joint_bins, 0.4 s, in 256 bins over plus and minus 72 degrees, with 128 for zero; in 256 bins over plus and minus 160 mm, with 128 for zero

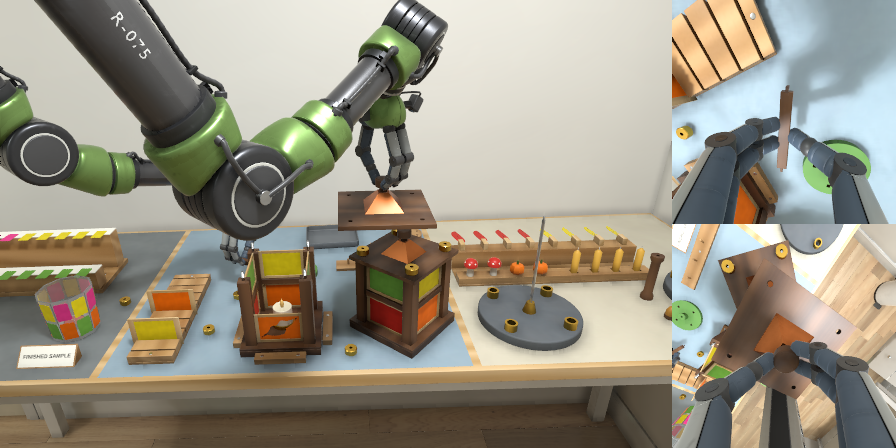R joints 5 22 98 39 -109 114, 585 -206 359, -1 -5 -100, -20 -98 6, 16, tips 0 -17 144, 12 16 146, -12 17 146. L joints -3 15 60 -11 -43 -161, 579 208 76, -11 -2 -99, 98 18 -11, 6, tips 0 12 144, 12 -12 146, -12 -11 147. Torso joints 843. Base. Camera -35 -636 624, 69 59 -42, 64 -77 -4

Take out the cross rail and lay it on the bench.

128 128 128 128 128 128 3 128 126 130 128 128 128 128 128 128 128 136 105 124 143 133 0 128 128 128 128 128 128 128 128 128 128 128 128 128
